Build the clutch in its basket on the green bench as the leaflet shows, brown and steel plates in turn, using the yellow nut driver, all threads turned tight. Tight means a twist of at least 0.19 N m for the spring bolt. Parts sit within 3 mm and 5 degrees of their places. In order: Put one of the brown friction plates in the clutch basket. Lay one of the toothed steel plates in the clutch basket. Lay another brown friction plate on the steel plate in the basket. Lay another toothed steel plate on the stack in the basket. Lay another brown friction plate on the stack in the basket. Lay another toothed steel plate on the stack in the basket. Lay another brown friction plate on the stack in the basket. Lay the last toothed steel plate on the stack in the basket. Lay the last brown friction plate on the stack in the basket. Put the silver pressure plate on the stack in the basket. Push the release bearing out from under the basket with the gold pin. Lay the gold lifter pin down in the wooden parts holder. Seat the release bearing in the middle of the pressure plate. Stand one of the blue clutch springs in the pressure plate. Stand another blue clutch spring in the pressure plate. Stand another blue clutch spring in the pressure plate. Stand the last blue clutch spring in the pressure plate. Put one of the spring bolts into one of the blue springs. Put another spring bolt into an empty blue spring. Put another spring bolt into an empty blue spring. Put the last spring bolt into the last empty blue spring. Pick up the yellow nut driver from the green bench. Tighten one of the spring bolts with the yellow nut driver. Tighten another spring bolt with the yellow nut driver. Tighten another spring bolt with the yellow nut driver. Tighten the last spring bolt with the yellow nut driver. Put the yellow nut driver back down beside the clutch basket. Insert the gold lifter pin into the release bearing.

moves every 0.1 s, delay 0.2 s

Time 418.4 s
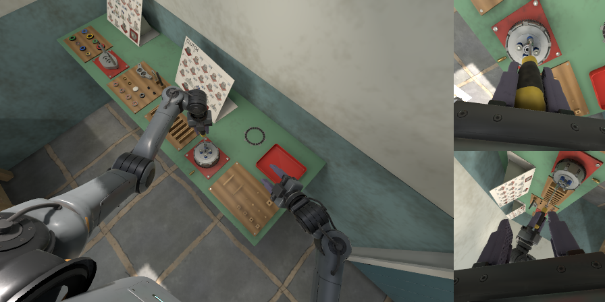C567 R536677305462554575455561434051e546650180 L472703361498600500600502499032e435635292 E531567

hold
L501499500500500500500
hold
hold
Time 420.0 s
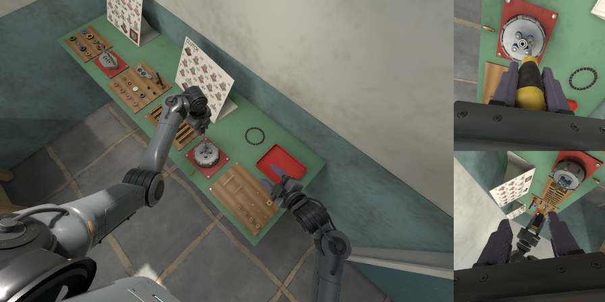C567 R536677305462554575455561434051e546650180 L472701362500600498545501589032e442641281 E531567

L500499500500444501500
L499499501500445501500
L500499501500445500500
L500500500500444500500
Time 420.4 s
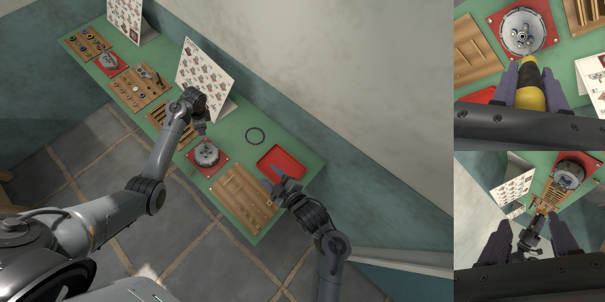C567 R536677305462554575455561434051e546650180 L472701362501600499462502593032e443643277 E531567

L500500500500444500500
L499499500500444500500
L499499500500445500500
L500499500500445501500
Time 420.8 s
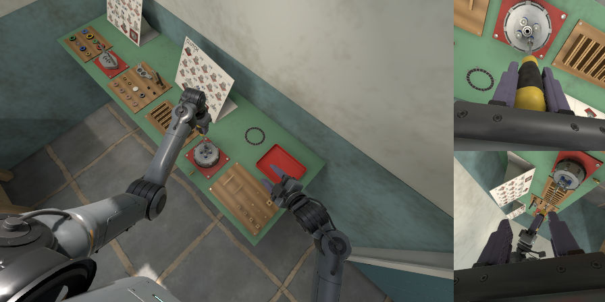C567 R536677305462554575455561434051e546650180 L471701362502600500405502532032e443643275 E531567

L500499500500444501500
L500499500500444500500
L500499500500444500500
L500499499500444500500
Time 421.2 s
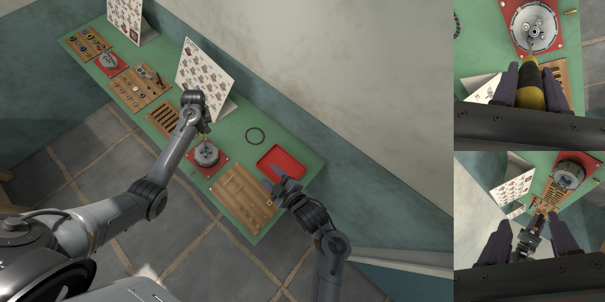C567 R536677305462554575455561434051e546650180 L471700362501600501414501450032e444643276 E531567

L500499500500444500500
L500500500500445500500
L500499500500445500500
L500499500500444500500
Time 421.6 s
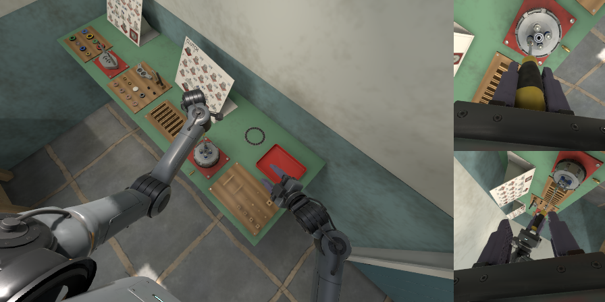C567 R536677305462554575455561434051e546650179 L471700361500600502481502402032e447641279 E531567

L501500500499444500500
L501499500499445500500e508494508
L501499500500445500500e500498504
L499500500500446501500e499499502
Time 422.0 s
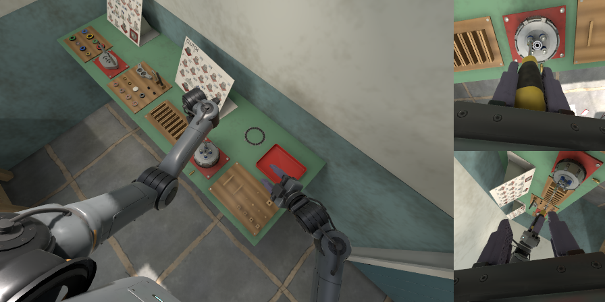C567 R536677305462554575455561434051e546651180 L472700361500600501562501422032e453637284 E531567

L501500500500450500500e501498502
L501500500500458500500e503498502
L500502500500476500500
L500503500e501501498
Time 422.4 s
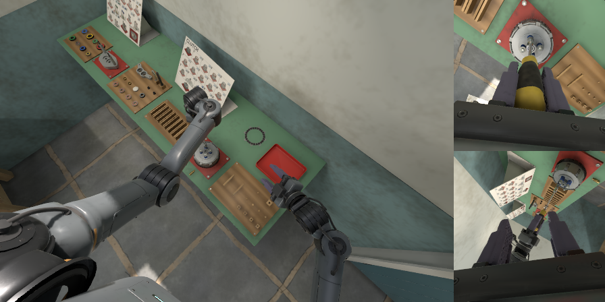C567 R536677305462554575455561434051e546651180 L472700361499600500599501488032e453636285 E531567

L500502500500499500500e498502498
L499501500
hold
hold
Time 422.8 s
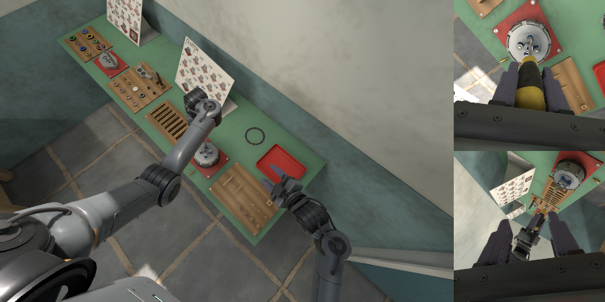C567 R536677305462554575455561434051e546651180 L472701361499600499600501502032e453636284 E531567

L500502500
L500504500
L500504500
L500503500
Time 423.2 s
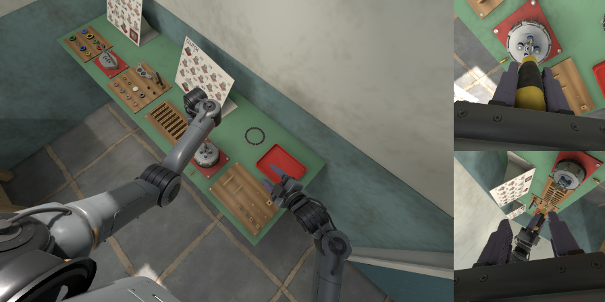C567 R536677305462554575455561434051e546650180 L472702361499600500600501502032e454636284 E531567

hold
hold
hold
L500499500500512500500
